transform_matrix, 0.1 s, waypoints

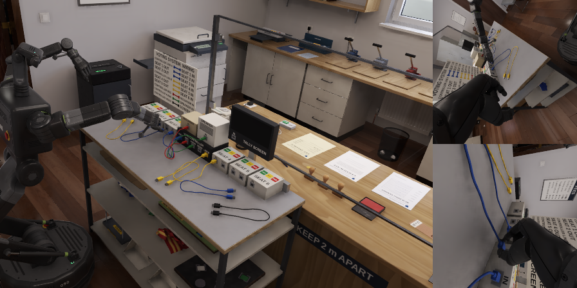R 687 -145 906, 71 1 -70, 0 100 2, 4, tips 16 33 124, 16 59 126, 7 45 63, -10 43 56, -22 42 51. L 502 400 1073, 35 0 -94, 0 100 0, 20, tips 15 -22 124, 15 -71 126, 7 -43 74, -10 -40 66, -21 -39 59. Base. Camera -436 -1759 1941, 61 62 -49, 74 -66 9
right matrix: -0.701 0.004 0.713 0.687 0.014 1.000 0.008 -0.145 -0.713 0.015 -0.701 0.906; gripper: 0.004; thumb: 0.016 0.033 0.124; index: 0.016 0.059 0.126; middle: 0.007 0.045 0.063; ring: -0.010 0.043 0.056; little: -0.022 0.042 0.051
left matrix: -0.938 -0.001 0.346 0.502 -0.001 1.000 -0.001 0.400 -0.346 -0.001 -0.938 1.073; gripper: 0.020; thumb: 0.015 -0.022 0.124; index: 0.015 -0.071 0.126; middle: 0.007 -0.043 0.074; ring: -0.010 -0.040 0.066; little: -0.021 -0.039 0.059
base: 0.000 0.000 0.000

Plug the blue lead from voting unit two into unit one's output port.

right matrix: -0.699 0.006 0.715 0.687 0.015 1.000 0.006 -0.145 -0.715 0.015 -0.699 0.907; gripper: 0.000; thumb: 0.016 0.041 0.122; index: 0.017 0.050 0.123; little: -0.021 0.042 0.052
left matrix: -0.935 -0.001 0.355 0.503 -0.001 1.000 0.001 0.400 -0.355 0.000 -0.935 1.073; thumb: 0.015 -0.023 0.124; index: 0.015 -0.072 0.126
